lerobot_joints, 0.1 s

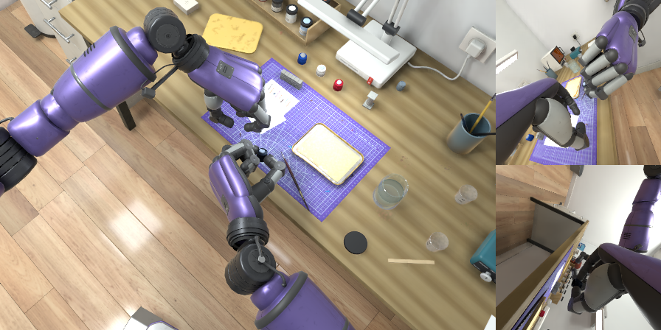R joints 44 23 -70 112 -20 -50 -17, 800 32 88, 96 -12 -24, 12 99 0, 8, tips 30 58 195, 31 105 198, 11 79 109, -18 75 98, -39 73 89. L joints 57 21 -38 76 75 -80 -46, 855 131 52, 1 -9 -100, -20 98 -9, 11, tips 29 -55 196, 30 -109 198, 11 -76 130, -17 -70 116, -37 -68 105. Torso joints 394. Camera 325 -159 1078, 39 19 -90, 46 -89 1
{"right_j1.pos": 43.9, "right_j2.pos": 23.3, "right_j3.pos": -70.1, "right_j4.pos": 112.2, "right_j5.pos": -19.8, "right_j6.pos": -49.9, "right_j7.pos": -16.7, "right_grip.pos": 5, "right_thumb_x.pos": 29.7, "right_thumb_y.pos": 57.6, "right_thumb_z.pos": 195.4, "right_index_x.pos": 30.6, "right_index_y.pos": 105.2, "right_index_z.pos": 197.8, "right_middle_x.pos": 11.3, "right_middle_y.pos": 79.0, "right_middle_z.pos": 109.3, "right_ring_x.pos": -17.7, "right_ring_y.pos": 74.6, "right_ring_z.pos": 98.5, "right_little_x.pos": -38.9, "right_little_y.pos": 73.2, "right_little_z.pos": 88.8, "left_j1.pos": 57.0, "left_j2.pos": 20.6, "left_j3.pos": -37.9, "left_j4.pos": 75.7, "left_j5.pos": 74.9, "left_j6.pos": -79.9, "left_j7.pos": -45.9, "left_grip.pos": 7, "left_thumb_x.pos": 29.1, "left_thumb_y.pos": -55.4, "left_thumb_z.pos": 195.5, "left_index_x.pos": 30.4, "left_index_y.pos": -109.4, "left_index_z.pos": 198.4, "left_middle_x.pos": 10.7, "left_middle_y.pos": -76.1, "left_middle_z.pos": 129.8, "left_ring_x.pos": -17.2, "left_ring_y.pos": -69.9, "left_ring_z.pos": 116.2, "left_little_x.pos": -37.2, "left_little_y.pos": -68.4, "left_little_z.pos": 104.6, "t1.pos": 394.2}

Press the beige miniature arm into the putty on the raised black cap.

{"right_j1.pos": 43.3, "right_j2.pos": 23.1, "right_j3.pos": -70.2, "right_j4.pos": 111.9, "right_j5.pos": -21.7, "right_j6.pos": -49.6, "right_j7.pos": -16.5, "right_grip.pos": 0, "right_thumb_x.pos": 30.8, "right_thumb_y.pos": 67.6, "right_thumb_z.pos": 192.3, "right_index_x.pos": 31.8, "right_index_y.pos": 95.6, "right_index_z.pos": 193.9, "right_middle_x.pos": 11.4, "right_middle_y.pos": 79.1, "right_middle_z.pos": 109.2, "right_ring_x.pos": -18.1, "right_ring_y.pos": 75.0, "right_ring_z.pos": 98.4, "right_little_x.pos": -38.1, "right_little_y.pos": 73.3, "right_little_z.pos": 88.7, "left_j1.pos": 56.5, "left_j2.pos": 20.8, "left_j3.pos": -37.7, "left_j4.pos": 76.0, "left_j5.pos": 74.8, "left_j6.pos": -79.3, "left_j7.pos": -46.1, "left_grip.pos": 6, "left_thumb_x.pos": 29.8, "left_thumb_y.pos": -55.2, "left_thumb_z.pos": 195.8, "left_index_x.pos": 30.3, "left_index_y.pos": -108.7, "left_index_z.pos": 198.2, "left_middle_x.pos": 10.4, "left_middle_y.pos": -76.2, "left_middle_z.pos": 130.3, "left_ring_x.pos": -17.3, "left_ring_y.pos": -70.1, "left_ring_z.pos": 116.0, "left_little_x.pos": -36.4, "left_little_y.pos": -68.2, "left_little_z.pos": 104.9, "t1.pos": 394.3}
